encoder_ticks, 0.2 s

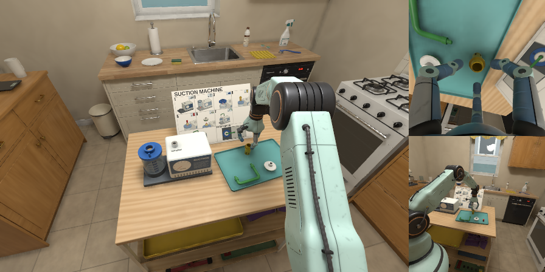R joints 24 47 70 3 58 -10, 561 -256 91, 0 0 -100, 96 -26 -1, 57, tips 0 -37 147, 31 18 146, -32 19 147. Torso joints 305. Base. Camera 48 180 704, 69 -27 -67, -36 -93 0
2324,2581,2847,2080,2710,1929,57,0,-37,147,31,18,146,-32,19,147,305,0,0,2048

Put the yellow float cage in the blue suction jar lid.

2323,2595,2851,2081,2690,1929,58,0,-37,147,32,18,147,-32,19,147,305,0,0,2048
